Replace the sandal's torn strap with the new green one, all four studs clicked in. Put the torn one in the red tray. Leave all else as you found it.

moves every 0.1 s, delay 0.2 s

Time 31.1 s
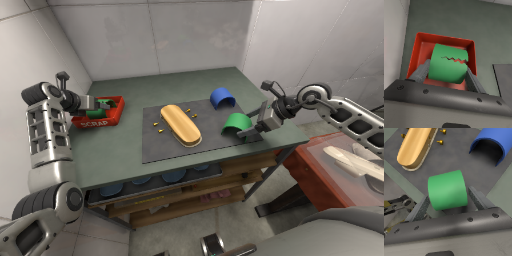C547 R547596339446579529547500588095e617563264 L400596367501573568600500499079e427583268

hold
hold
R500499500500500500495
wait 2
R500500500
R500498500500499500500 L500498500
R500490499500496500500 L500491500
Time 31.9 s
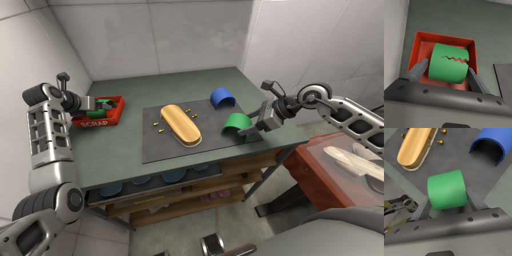C547 R547596339446579529547500588078e617563264 L400597367501573568600500499093e427583268

R499480499500493500500 L501482500500500500497
R493473501500488500500 L506478499499502501500
R486473503500485501500 L512479497498505502494
R476483508500484501500e482509533 L518484496497508502500
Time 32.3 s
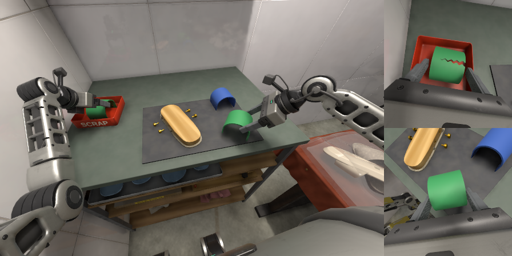C547 R546590339444579524540500592078e617561266 L401592367501573568600500499090e427582269

R467494511500485500500e471522537 L523490494497509503494
R460499513500485500500 L527495493497511503500
R456499514500484500500 L531497492496513504493e503501499
R455500515501483500500 L533497492495514504500e503501500
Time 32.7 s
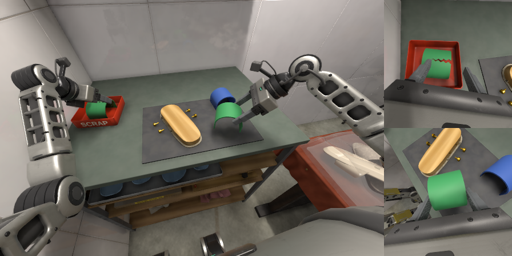C547 R535584342439579510517500599078e610563279 L409585365505576565599504487078e428580271

R455500516501483500500 L533497492495514504494
R455500516500483501500 L534497492496514504500
R455500515500483501500 L534497491496514504493
R456500515501484500500 L533497491496514504500
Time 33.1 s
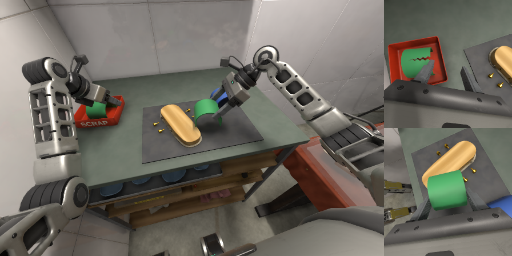C547 R515584349439579494491500600078e592569297 L423584361513580558594509467065e430580271

R456500515501484500500 L533497491496514504495
R461501513500484500500 L532497491496513504500
R467503511500485500500 L530497492496513503497
R476504509501487500500 L524497493496510503500
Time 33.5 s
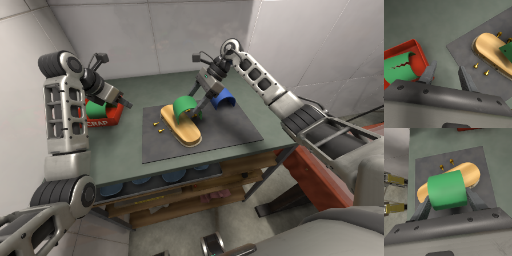C547 R498584354441579481470500595078e571565310 L436583358519584551586512450053e434580272

R484504506501489500500 L516499495497507502500
R490503503500492500500 L509499498499504501500
R495502502500496500500 L506500499499502500500
R498501501 L503499499499501500500
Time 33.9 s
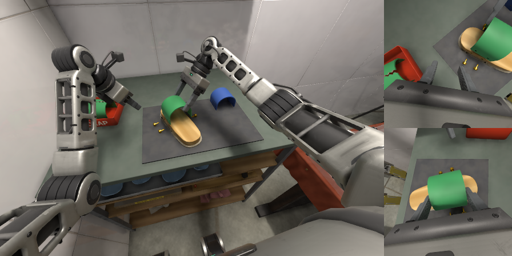C547 R487586358447579469449500586078e555558316 L447582354522587543576513436050e437579274

R499501501500499501500 L501500500500501500500
L500500500
R500500500500500500500
hold
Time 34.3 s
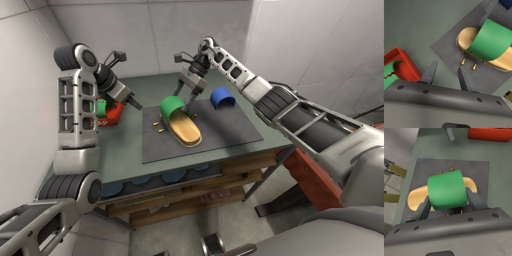C547 R486587359448578467447500585078e552557316 L448582354523588543575512435050e437578274

hold
R500501500
R500504500500499500500
R500508499
R500510499
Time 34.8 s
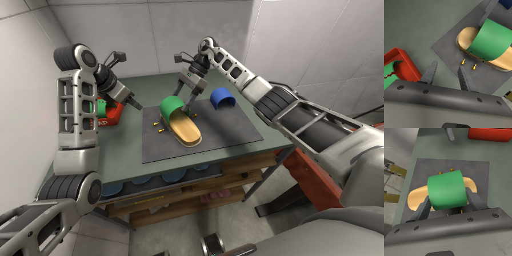C547 R486587359448579467447500585078e552557316 L448582354523588543575512435050e437578274

R500510500
R500510501
R500510500
R500510500
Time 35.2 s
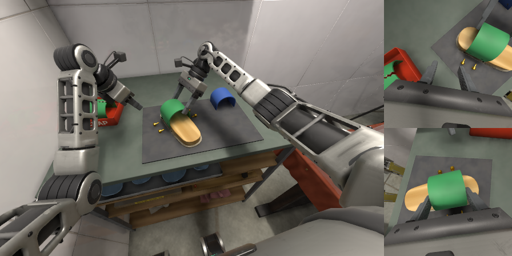C547 R486591359448579467446500584078e552558316 L448582354523588543575512435050e437578274

R500509500
hold
hold
hold
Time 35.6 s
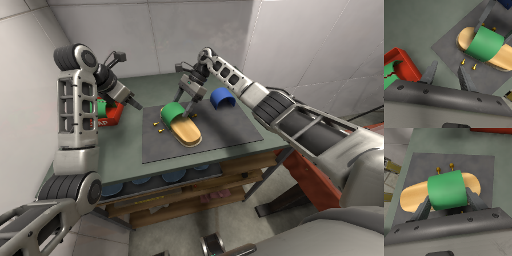C547 R486594359448579467446500584078e551559315 L448582354523588543575512435050e437578274

R500500500
hold
hold
hold
R500500500500500500517
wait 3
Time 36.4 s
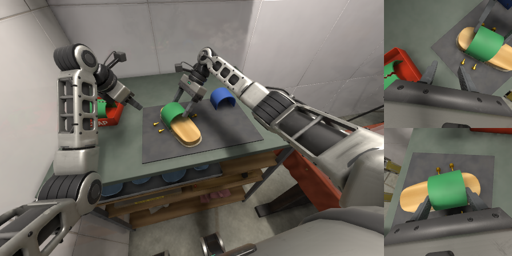C547 R486594359448579467446500584084e551559315 L448582354523588543575512435050e437578274

R503501502501500499500 L502502499499501501495
R510502506502500496500 L508508497497503501500
R519502512505500492500 L514515495494506502491
R527502518508500487500 L520522493491510504500
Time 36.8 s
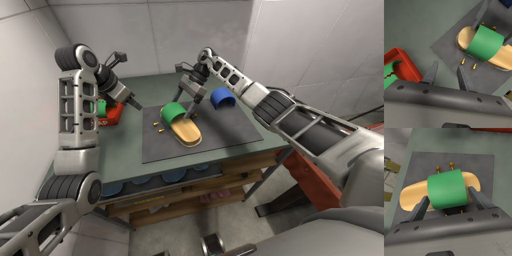C547 R487595359449580468446500584095e551559315 L448582354522588542574512434045e437578274

R526504522509500485460 L523527492489512504494
R516511523510500484460 L521530492488512504500
R507514520509500486460 L514528493490510504500
R502512514507500490475 L507521495493507503500
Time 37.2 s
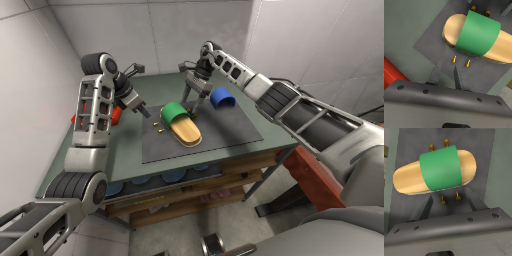C547 R497596367465591477446500584062e552554317 L457592351523594526563506423030e440578275

R501508509505500494500 L502513497496505502500
R501505504503500496500 L501507499498503501500
R500502502 L500504500499501500500
R499500501
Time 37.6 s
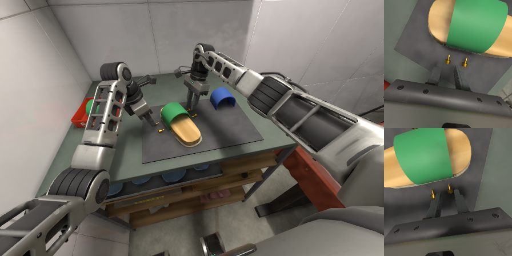C547 R498601373478597486446500584030e547551318 L460601349521597514555501416030e442577276

hold
hold
R500500500
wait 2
R500504502 L500504501
R500508503500501499500 L500509502
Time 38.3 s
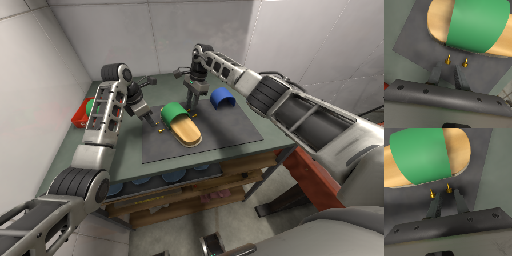C547 R498601373479597486446500584030e546550318 L460601349521597514554500416030e442577276

R499510502 L500511501499500500500
R499509501 L500510500
R500509500 L500509500
R500508500 L500508500
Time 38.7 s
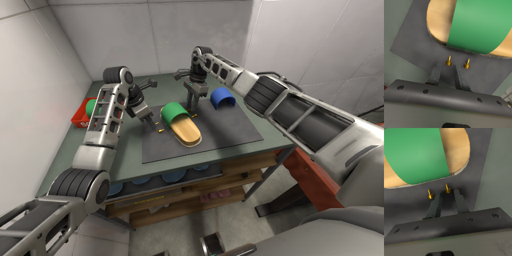C547 R498604374480597486447501585030e544550318 L460604349521597513554500416030e442577275

R500505500 L500505500
R500502500
hold
R500502500500500500470 L500502500500500500470
